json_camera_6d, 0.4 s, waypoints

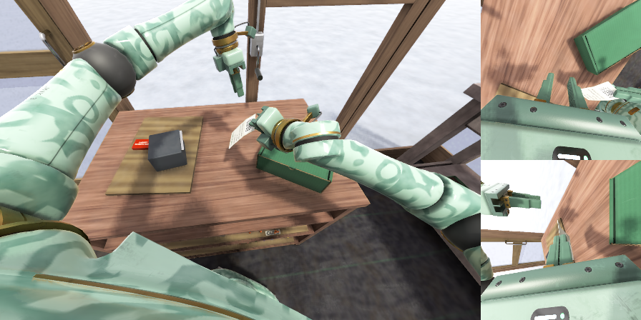R 41 -101 453, -44 -35 83, 64 53 56, 0. L -7 -232 532, 24 64 73, 35 64 -68, 28. Base. Camera 501, 0 -61 -80
{"right": {"position": [0.041, -0.101, 0.453], "rotation": [0.634, -0.773, 0.009, 0.638, 0.530, 0.559], "gripper": 0.000}, "left": {"position": [-0.007, -0.232, 0.532], "rotation": [0.906, -0.418, 0.071, 0.350, 0.644, -0.681], "gripper": 0.028}, "base": [0.000, 0.000, 0.000]}

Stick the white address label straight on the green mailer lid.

{"right": {"position": [0.168, -0.089, 0.440], "rotation": [0.735, -0.673, -0.084, 0.623, 0.621, 0.476], "gripper": 0.000}, "left": {"position": [0.024, -0.198, 0.532], "rotation": [0.981, -0.148, -0.124, 0.030, 0.753, -0.658], "gripper": 0.028}, "base": [0.000, 0.000, 0.000]}
